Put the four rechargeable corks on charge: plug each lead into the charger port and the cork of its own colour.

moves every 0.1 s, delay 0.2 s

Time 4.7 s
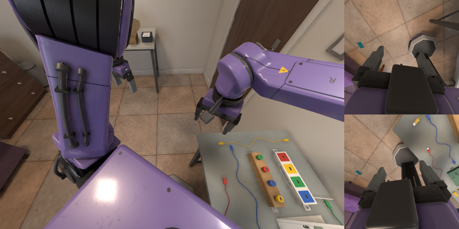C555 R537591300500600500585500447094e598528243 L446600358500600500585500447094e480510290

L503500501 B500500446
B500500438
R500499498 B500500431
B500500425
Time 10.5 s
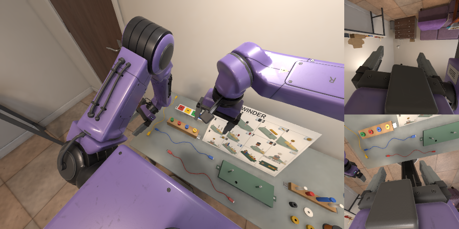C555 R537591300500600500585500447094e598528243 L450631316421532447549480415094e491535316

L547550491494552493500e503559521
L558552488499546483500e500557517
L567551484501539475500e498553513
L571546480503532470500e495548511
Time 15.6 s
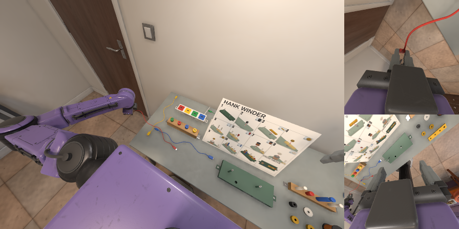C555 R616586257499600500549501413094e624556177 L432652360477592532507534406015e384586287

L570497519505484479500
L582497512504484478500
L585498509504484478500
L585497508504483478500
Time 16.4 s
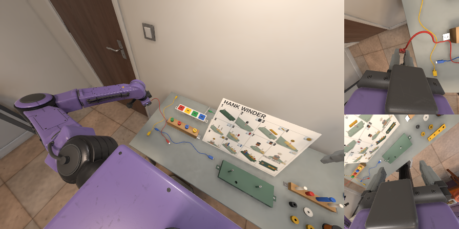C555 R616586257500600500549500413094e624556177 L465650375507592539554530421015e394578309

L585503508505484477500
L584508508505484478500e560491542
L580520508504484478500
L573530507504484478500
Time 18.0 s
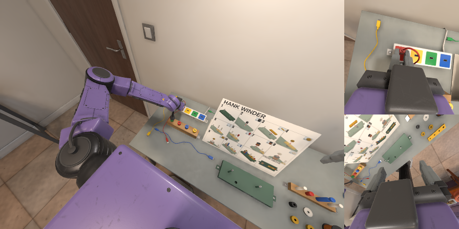C555 R616587257500600500549500413094e624556177 L519663381532577556587500451015e432575337

L501508499
L501510499
L501509500
L500507500
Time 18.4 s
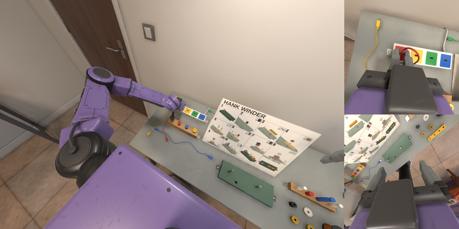C555 R616587257500600500549500413094e624556177 L519664381532577556587500451015e433575337

L500507500
L500509500
L500511500
L500514500
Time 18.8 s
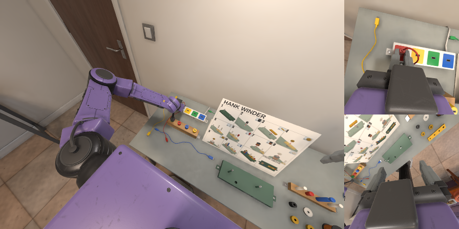C555 R616587257500600500549500413094e624556177 L519667381532577556587500451015e434577338

L500517500
L500516500
hold
hold
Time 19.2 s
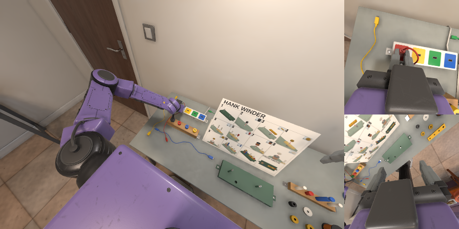C555 R617587257500600500549500413094e624556178 L520668382532575557587500451015e435578339

L500511500
hold
hold
hold
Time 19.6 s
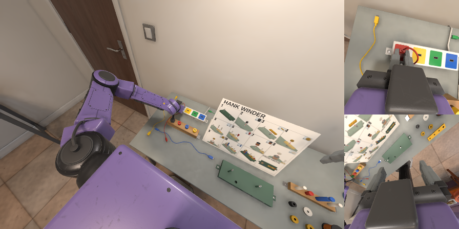C555 R617587257500600500549500413094e624556178 L520669382532575558587500451015e435579339

hold
hold
hold
hold
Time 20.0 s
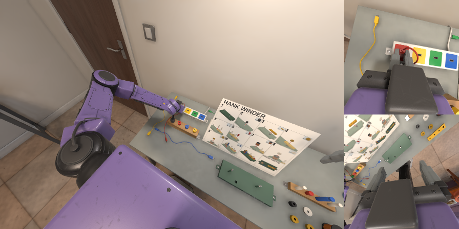C555 R617587257500600500549500413094e624556178 L520669382532575558587500451015e435579339

hold
hold
hold
hold
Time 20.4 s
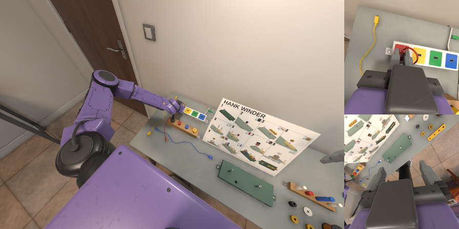C555 R617587257500600500549500413094e624556178 L520669382532575558587500451015e435579339

hold
hold
hold
hold
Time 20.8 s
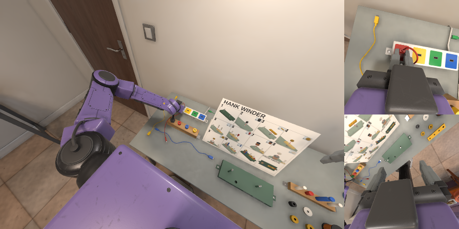C555 R617587257500600500549500413094e624556178 L520669382532575558587500451015e435579339

hold
hold
hold
L500506500
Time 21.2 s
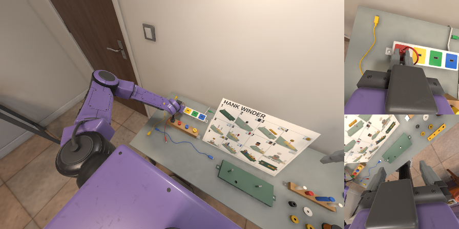C555 R617587257500600500549500413094e624556178 L520669382532575558587500451015e435579339

L500501500
L500500500
L500500500498501501521
hold
hold
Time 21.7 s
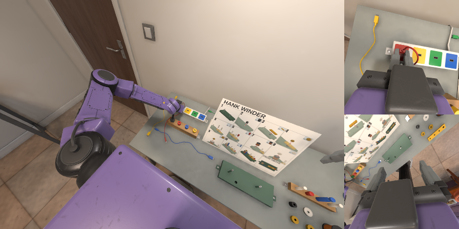C555 R616587257500600500549500413094e624556177 L519669381532576556587500451015e435578337

hold
L499498499
L494490495
L484480491499500501500
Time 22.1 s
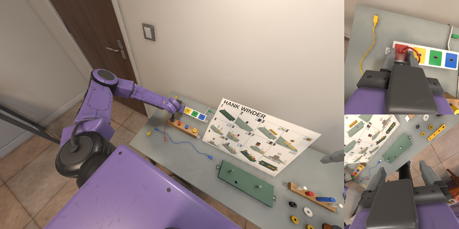C555 R616586257500600500549500413094e624556177 L519669381532577555587500450036e435578338

L468474495491499506500
L453473500481499511500e469472488
L441477504471499516500e470473487
L436482500466500519500
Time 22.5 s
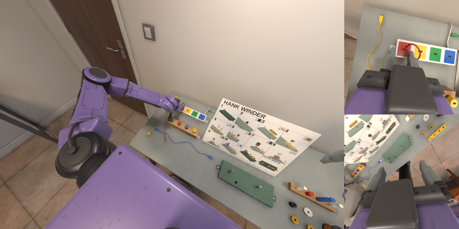C555 R616587257500600500549500413094e624556177 L513664379529580553587501451036e430575336

L438487484463501520500
L442491464462501520500
L449494447461501520500
L453495436461500521500e500494499
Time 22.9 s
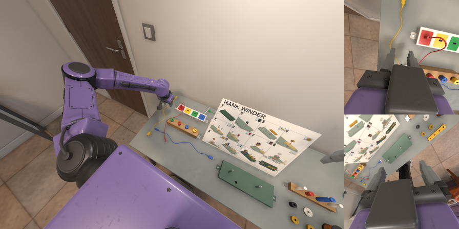C555 R616586257500600500549500413094e624556177 L496658379514595527587501451036e421567332

L457496432462500521500e505496502
L459497431462500522500e509497504
L460496431462501522500e513498506
L461498432462501522500e517500508
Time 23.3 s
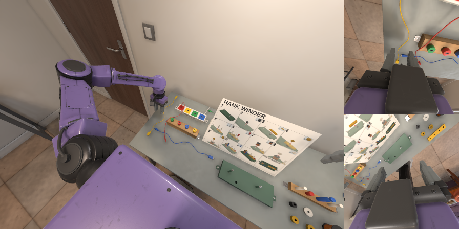C555 R616586257500600500549500413094e624556177 L479657359490598482587499451036e420564331

L464505437462500522500e525508512
L469514446463500521500
L479524463472500516500
L489528480483500509500
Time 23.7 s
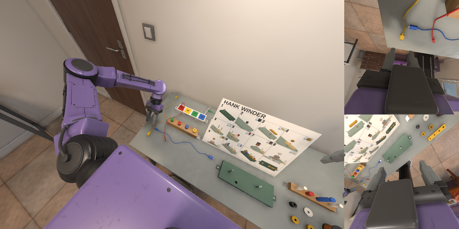C555 R616586257500600500549500413094e624556177 L468657338470579446587499451036e424564333

L496523492493500504500
hold
L499505499
L500501500500500500500
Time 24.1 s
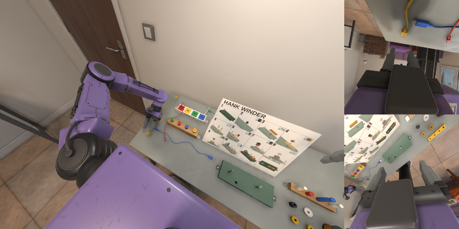C555 R616587257500600500549500413094e624556177 L463664331462563432587499451036e433570337

hold
hold
hold
L499511500501500500500
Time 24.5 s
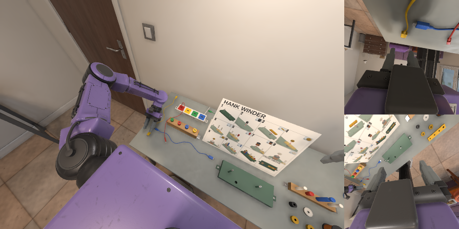C555 R616586257500600500549500413094e624556177 L463665331462562432587499451036e434571338

L499521500502500499500
L499529500
L500528501502500499500e506517501
L500524500
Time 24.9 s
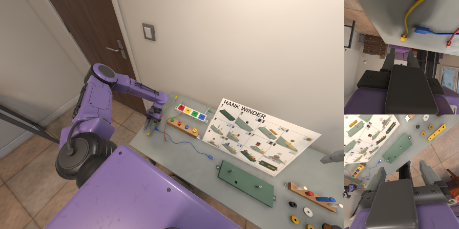C555 R616586257500600500549500413094e624556177 L463669331462563432587499451036e435572338

L500518500
hold
L500505500
hold
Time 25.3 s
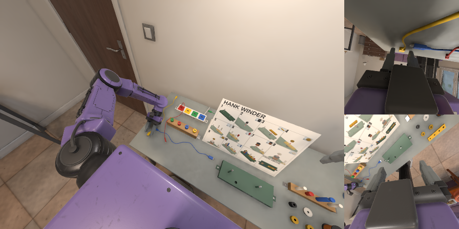C555 R616587257500600500549500413094e624556177 L463677331462564433587499451036e437578338

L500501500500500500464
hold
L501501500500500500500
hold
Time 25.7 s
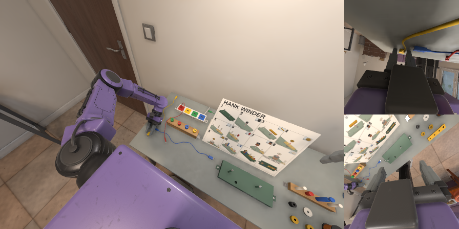C555 R616587257500600500549500413094e624556177 L463677331462564433587500451015e438578339

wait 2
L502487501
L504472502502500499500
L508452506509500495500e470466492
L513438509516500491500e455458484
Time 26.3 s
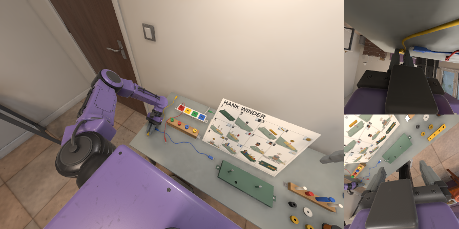C555 R616587257500600500549500413094e624556177 L463677331462564433587500450015e438578338

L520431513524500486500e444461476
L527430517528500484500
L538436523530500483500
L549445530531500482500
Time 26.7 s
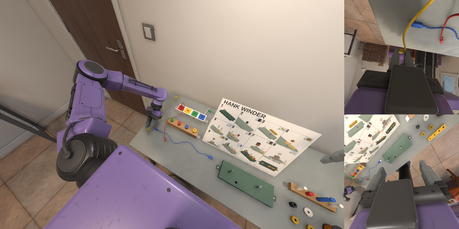C555 R616586257500600500549500413094e624556177 L467660334468576443587500451016e426566334

L560460537531500482500e500485496
L568474542531500482500e513488504
L573487545531500482500e524491510
L576495546532500481500e531493513
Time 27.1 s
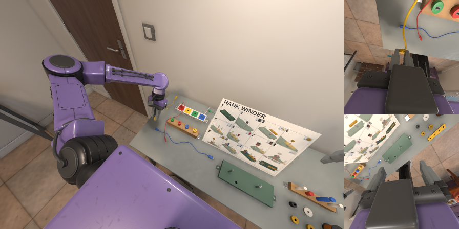C555 R617586257500600500549500413094e624556177 L480642342484594472587500450015e417558329

L577502547532500481500e535495514
L576509546533500480500e538501515
L571522543533500481500e540510516
L564536539533501481500
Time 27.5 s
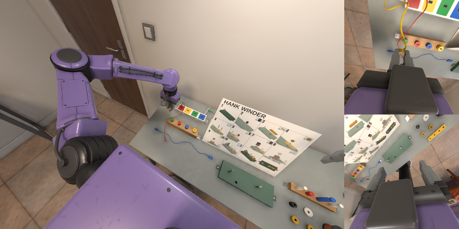C555 R616586257500600500549500413094e624556177 L503638357502600505587501451015e426555332

L553551533532501481500
L542560525531502481500
L529557515523502485500
L517548507
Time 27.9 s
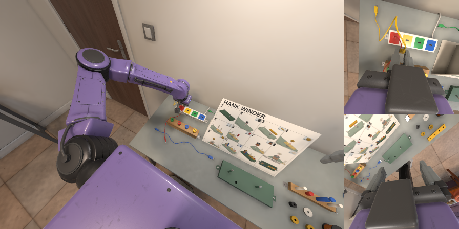C555 R616587257500600500549500413094e624556177 L523648370520590539588502452015e439559337

L508531502506501495500
hold
hold
hold
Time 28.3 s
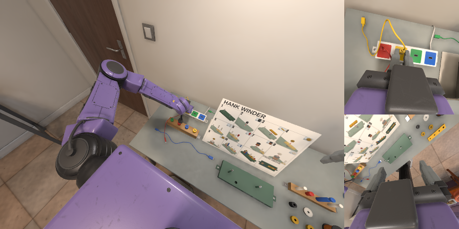C555 R616587257500600500549500413094e624556177 L531663374531577555587500450015e447571340

hold
hold
hold
L500503500e498504500
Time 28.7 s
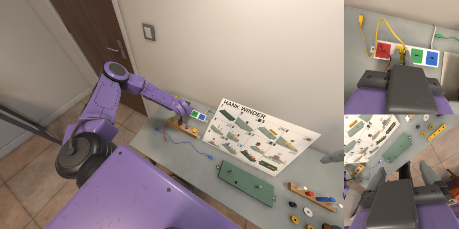C555 R616587257500600500549500413094e624556177 L531665374532577556587500451015e447572340

L499506499
L499508499
L499508499
L500509500
L500511500499500500500
